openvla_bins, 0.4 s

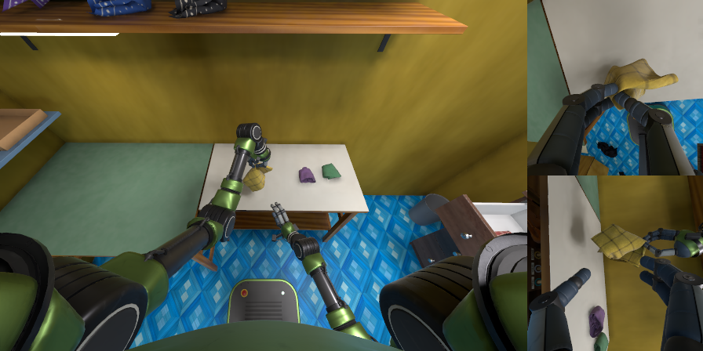R 53 168 839, -48 -68 56, 0 -64 -77, 69, tips 0 -44 146, 12 43 147, -12 43 146. L -38 -54 876, -21 36 91, 91 40 6, 0, tips 0 8 145, 12 -5 147, -12 -7 146. Base. Head 0 54. Camera 948, 0 -58 -81

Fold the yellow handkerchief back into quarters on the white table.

128 128 128 128 128 128 141 128 128 128 128 128 128 128 128 128 126 132 125 128 94 153 0 128 128 128 128 128 128 128 128 128 128 128 128 128 128
